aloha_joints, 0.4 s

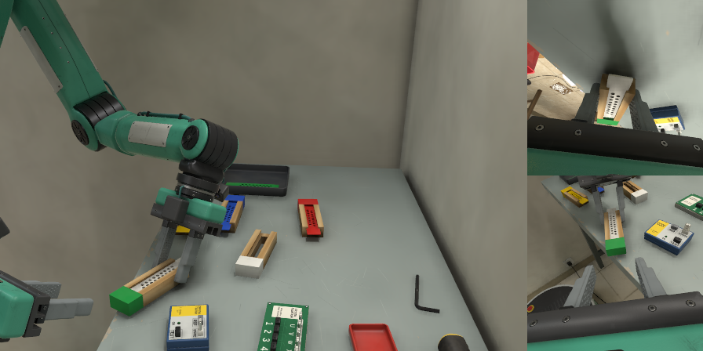R joints -33 57 -5 114 116 -32 94, 383 -300 892, 45 76 -46, 86 -51 0, 54. L joints 27 -5 -43 77 44 -92 -74, 480 -138 842, -26 -42 -87, 85 -52 0, 39. Torso joints 769. Camera 667 -887 1304, -5 93 -37, 100 6 2
[0.470, -0.082, -0.758, 1.343, 0.766, -1.610, -1.295, 0.35, -0.568, 0.996, -0.081, 1.997, 2.019, -0.565, 1.649, 0.49, 0.769]

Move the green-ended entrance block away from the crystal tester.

[0.518, -0.093, -0.739, 1.409, 0.739, -1.716, -1.128, 0.27, -0.383, 0.998, -0.231, 1.966, 1.942, -0.570, 1.747, 0.49, 0.769]
